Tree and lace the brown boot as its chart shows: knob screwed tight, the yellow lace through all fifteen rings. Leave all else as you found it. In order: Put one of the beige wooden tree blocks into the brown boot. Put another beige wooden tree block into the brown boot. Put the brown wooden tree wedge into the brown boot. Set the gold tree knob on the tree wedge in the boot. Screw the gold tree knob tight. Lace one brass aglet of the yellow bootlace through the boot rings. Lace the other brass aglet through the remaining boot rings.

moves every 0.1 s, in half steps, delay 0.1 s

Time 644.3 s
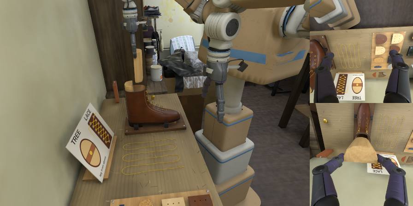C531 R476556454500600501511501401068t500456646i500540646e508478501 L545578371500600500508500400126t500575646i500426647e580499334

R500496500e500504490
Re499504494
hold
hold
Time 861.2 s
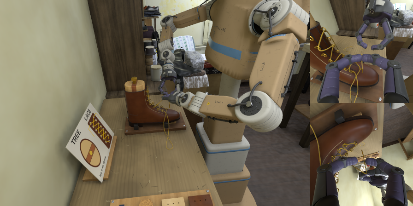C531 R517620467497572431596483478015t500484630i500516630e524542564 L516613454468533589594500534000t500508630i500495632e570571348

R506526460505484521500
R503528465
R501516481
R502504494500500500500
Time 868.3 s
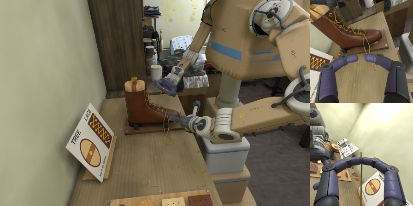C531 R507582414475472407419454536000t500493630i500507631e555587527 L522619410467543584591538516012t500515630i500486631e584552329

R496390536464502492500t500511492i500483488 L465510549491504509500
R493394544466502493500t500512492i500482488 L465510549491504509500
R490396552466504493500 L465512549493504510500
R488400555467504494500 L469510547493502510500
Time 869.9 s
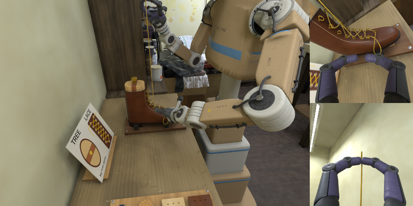C531 R492499468460420455418509557000t500493630i500507631e556588530 L507625429465547581586551508012t500515630i500486631e570563341

R485404566490502497500
R488402558491500499500
R493404547
R497418535496502499500
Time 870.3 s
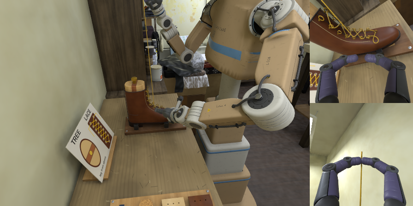C531 R488479482458418462419515556000t500493630i500507631e544581531 L507625429465547581586550508012t500515630i500486631e569562341

R499442522
R501464513
R503482507
hold
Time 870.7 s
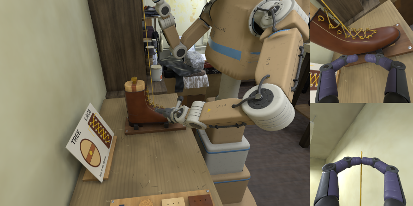C531 R487466487458417463419516556000t500493630i500507631e536574531 L507625429465547581586551508012t500515630i500486631e569562341

hold
hold
hold
hold
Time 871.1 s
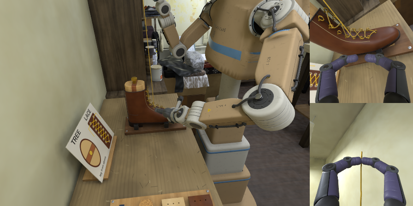C531 R487465487458417464419517556000t500493630i500507631e535573531 L507625429465547581586550508012t500515630i500486631e569562340

R504500505
hold
hold
hold
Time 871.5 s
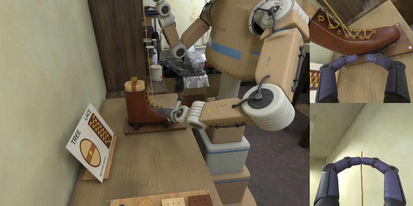C531 R487465487457417464419517556000t500493630i500507631e536574531 L507625429465547581586550508012t500515630i500486631e569562341

hold
hold
hold
hold
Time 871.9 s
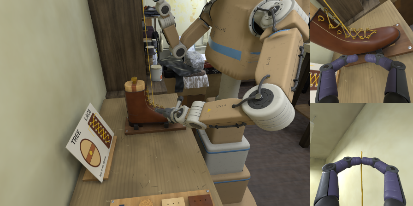C531 R487465487457417464419517556000t500493630i500507631e536574531 L507625429465547581586550508012t500515630i500486631e569562341

hold
hold
hold
hold
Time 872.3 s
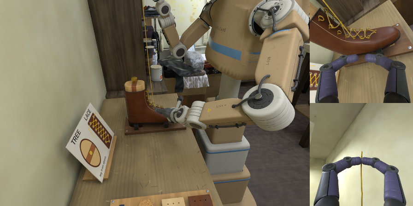C531 R487465487457417464419517556000t500493630i500507631e536574531 L507625429465547581586550508012t500515630i500486631e569562341

hold
hold
hold
hold
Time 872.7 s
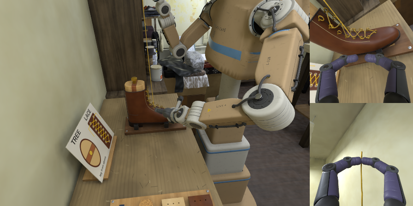C531 R487465487457417464419517556000t500493630i500507631e536574531 L507625429465547581586550508012t500515630i500486631e569562341

hold
R501512516507504500500
R499530532515512503500t500510493i500483489
R495550555525520506500i500484489
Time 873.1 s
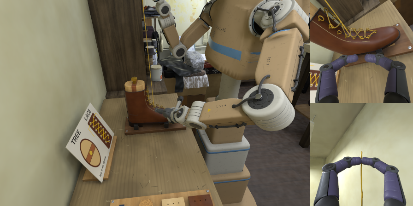C531 R487467488457418462420515558000t500493630i500507631e536574533 L507625429465547581586550508012t500515630i500486631e569562341

R491572570534526507500t500508494i500487491
R492588580540530509500t500507495i500488493
R492604580546532511500t500508495i500488492
R494616567546528511500t500508494i500487491
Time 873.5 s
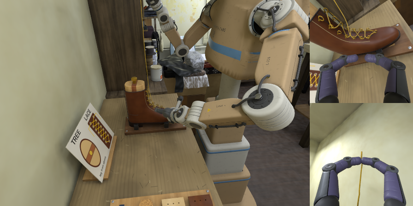C531 R485483501453426452432496573000t500493631i500507631e547578557 L507625429465547581586550508012t500515630i500486631e569562341

R494630553546522508500t500509494i500486491
R497638532543516506500
R499642514538510505500
R500646503536504501500
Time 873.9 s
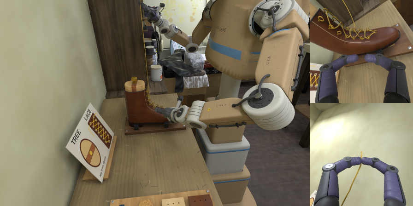C531 R484511513448442437446465577000t500493631i500507631e567578576 L507625429465547581586551508012t500515630i500486631e569562341

R501648498536502501500e538484530
R504652498536502501500e527484527
R504646498536504501500
R504646495536504501500
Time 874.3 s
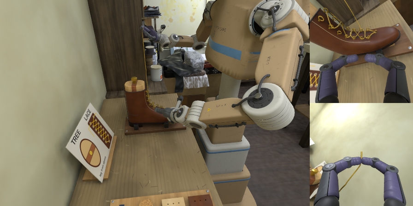C531 R484545513446460426449445566000t500493631i500507631e577575583 L507625429465547581586550508012t500515630i500486631e569562341

R505644494536502501500
R504644488536500501500
R502638480536498501500 L502498501
R505626462535492503500 L498496513495496506500
